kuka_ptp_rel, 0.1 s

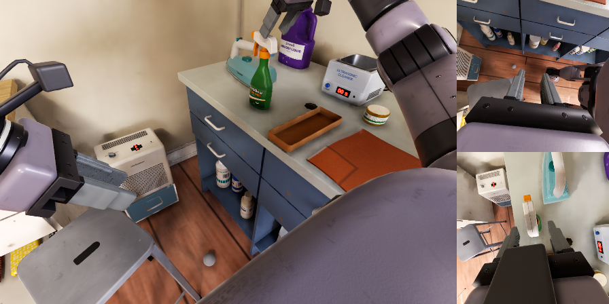R joints 96 54 -54 54 70 -93 -5, 586 -523 1120, 53 0 -85, 0 -100 0, 61. L joints 83 24 -66 110 -85 78 -4, 368 -29 1022, -1 -57 -82, -100 1 0, 34. Torso joints 328. Head -35 42. Camera 127 -48 1259, 61 -43 -67, -57 -82 0

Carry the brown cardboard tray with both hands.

R: PTP_REL {A1 -0.98, A2 -0.47, A3 -0.02, A4 -0.77, A5 -0.12, A6 1.28, A7 -0.30}
